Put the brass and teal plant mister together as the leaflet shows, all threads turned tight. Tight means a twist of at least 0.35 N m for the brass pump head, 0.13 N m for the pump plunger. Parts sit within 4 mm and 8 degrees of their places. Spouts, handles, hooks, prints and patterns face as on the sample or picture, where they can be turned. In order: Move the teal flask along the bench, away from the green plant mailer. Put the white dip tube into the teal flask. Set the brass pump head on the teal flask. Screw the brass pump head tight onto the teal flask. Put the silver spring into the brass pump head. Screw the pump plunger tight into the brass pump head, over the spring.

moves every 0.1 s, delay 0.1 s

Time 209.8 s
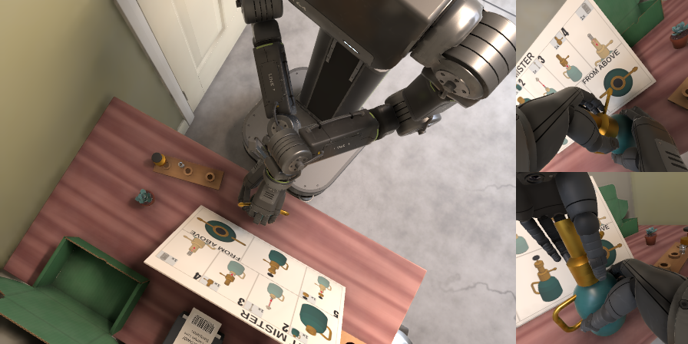C580 R502764274523554419404500472068t513496605i517576606m503578606r489577603l476576592e501718386 L501747275500600500544500590046t512490605i517431606m504432605r490430602l477429592e582718321

L500500501500503500500t500497500i500505500m500505500r500505500l500504500
L500499501500504500500i500501500m500501500r500506500l500504500
L500500501500507500500t501484496i500507498m500505498r500504500l500504500
L501500501500512500500t503467488i500516495m500510496
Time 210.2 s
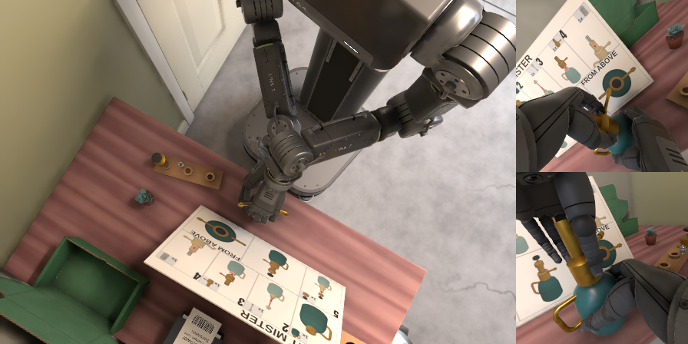C580 R502764274523554419404500472068t513496605i517576606m503578606r489577603l476576592e501718386 L501747275500600500548500588035t513485605i517438606m503436606r490439602l476438592e583718320

L501500501500519500500t504460482i500521493m500513496
L502499501500525500500t502467487i499516496m501512497r500506498
L502499501500530500500t501466486i499518495m501515496r500507498l500503500
L502499501500533500500t499470488i499516495m501514496r500506498
